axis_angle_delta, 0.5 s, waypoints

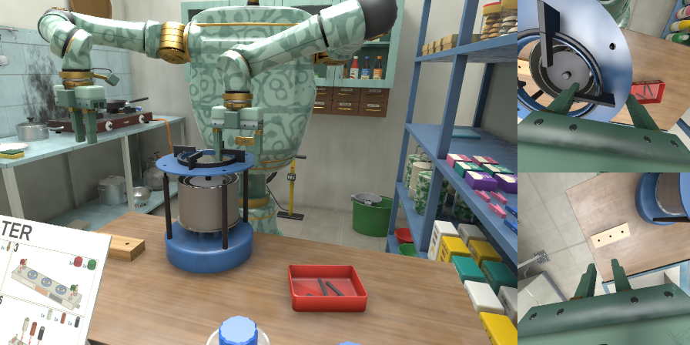R 370 -346 300, -1 0 -100, 25 97 -1, 28. L 342 18 260, 4 1 -100, 15 99 2, 85. Base. Camera 1066 169 463, -94 -13 -30, -14 99 2

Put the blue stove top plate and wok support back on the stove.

right position: 0.0 0.0 0.0
left position: 0.1 0.0 -1.7; rotation: -0.99 0.10 -0.01 2.1; gripper: 7.9
base: 0.0 0.0 0.0
